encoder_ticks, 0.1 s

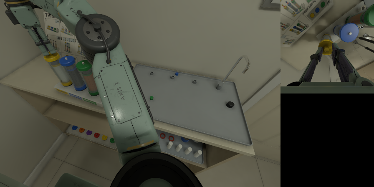R joints -33 117 -87 44 -72 111 121, 554 529 1079, 0 0 -100, -63 -77 0, 28. Torso joints 602. Base. Head 18 49. Camera 231 25 1328, 62 20 -75, 31 -95 0
1669,3382,1056,2554,1230,3312,3425,28,602,0,0,2048,2252,2605

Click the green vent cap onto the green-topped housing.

1742,3404,1088,2629,1260,3323,3445,32,602,0,0,2048,2252,2604
